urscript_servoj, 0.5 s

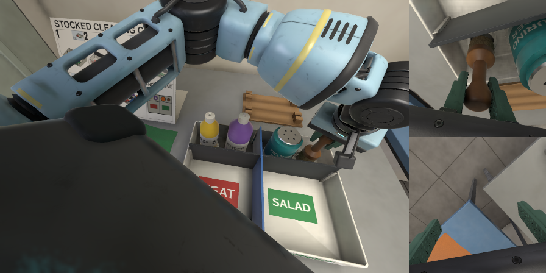R joints 19 116 24 108 -62 93 -153, 407 -433 1086, 0 0 -100, 0 100 0, 110. L joints 129 6 -102 87 81 -77 83, 555 -37 931, 35 0 -94, 0 100 0, 28. Torso joints 386. Base. Head 40 54. Camera 177 47 1279, 44 38 -81, 65 -76 0
servoj([0.3232, 2.0182, 0.4117, 1.8924, -1.0842, 1.6225, -2.6747]) # right
rq_move(0) # right
servoj([2.2601, 0.0973, -1.7816, 1.5182, 1.4174, -1.3398, 1.4539]) # left
rq_move(189) # left
set_torso([0.386])
set_base([0.000, 0.000, 0.0000])
set_head([0.7014, 0.9500])

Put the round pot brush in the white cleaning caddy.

servoj([2.2427, 0.0883, -1.7902, 1.5016, 1.4086, -1.3351, 1.4481]) # left
rq_move(255) # left
set_base([0.000, 0.000, -0.0002])
